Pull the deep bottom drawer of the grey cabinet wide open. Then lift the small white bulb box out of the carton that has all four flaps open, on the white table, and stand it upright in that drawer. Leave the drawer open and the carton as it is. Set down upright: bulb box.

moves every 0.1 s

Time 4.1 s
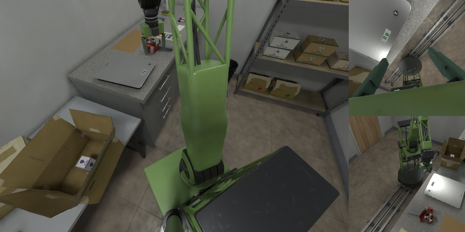C557 R471609433500600500586500551104e503479347

B468541416
B466539416
B463535417
B462532418
B462529420
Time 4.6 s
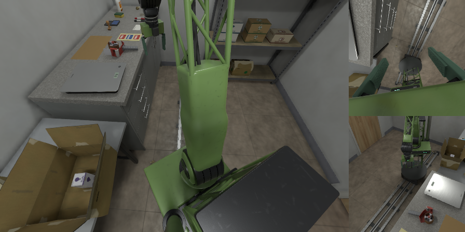C557 R471609433500600500586500551104e503479347

B462526422
B462522425
B464517429
B466514433
B469512437
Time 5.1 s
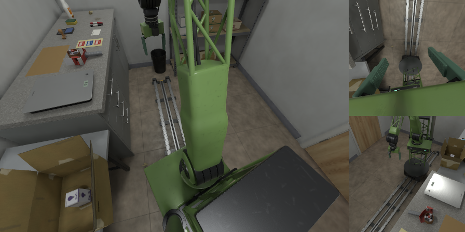C557 R471609433500600500586500551104e502479346

B471510443
B474506448
B478504453
B481504459
B484503466
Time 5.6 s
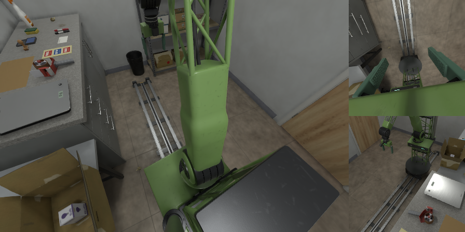C557 R471609433500600500586500551104e503479346

B487501473
B491500479
B494501486
B497501493
hold
